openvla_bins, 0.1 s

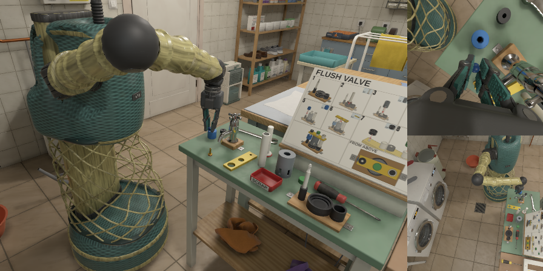R 28 -41 1114, -4 87 48, 96 18 -24, 15. Camera 587, 3 -87 -48

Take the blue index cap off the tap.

127 138 134 128 119 123 0
